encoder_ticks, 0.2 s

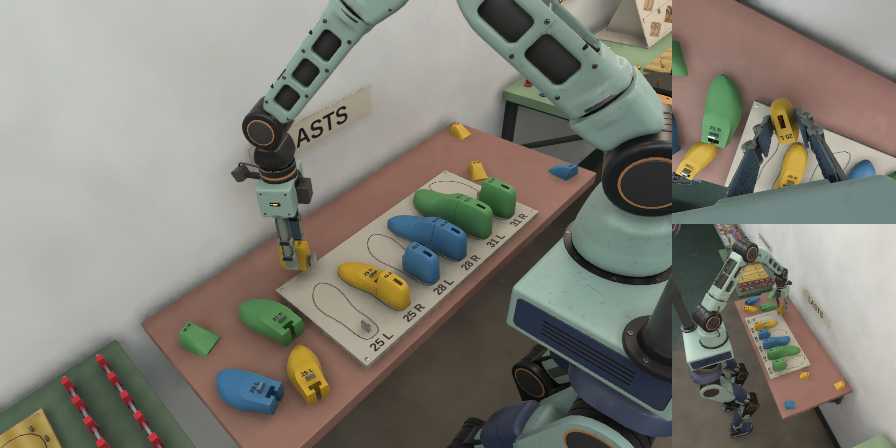R joints -23 43 5 95 -6 41 -7, 508 237 71, 1 0 -100, 62 -79 1, 39. Torso joints 376. Base. Camera -107 616 724, 60 -48 -64, -68 -73 -10
1790,2542,2108,3129,1982,2517,1964,39,376,0,0,2048

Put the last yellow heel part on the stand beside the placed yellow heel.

1818,2521,2163,3172,1930,2507,1804,24,376,0,0,2048
